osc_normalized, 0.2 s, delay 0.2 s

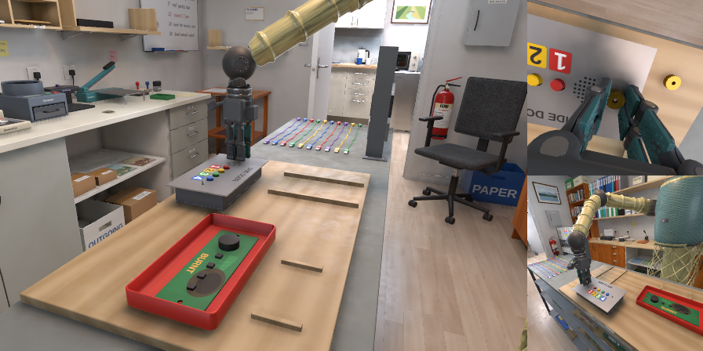R 870 -37 87, 0 0 -100, 27 -96 0, 22. Camera 235 671 367, 57 -74 -34, -78 -62 3

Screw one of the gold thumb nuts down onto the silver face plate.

[0.000, 0.000, 0.000, 0.002, 0.000, -0.652, 0.70]
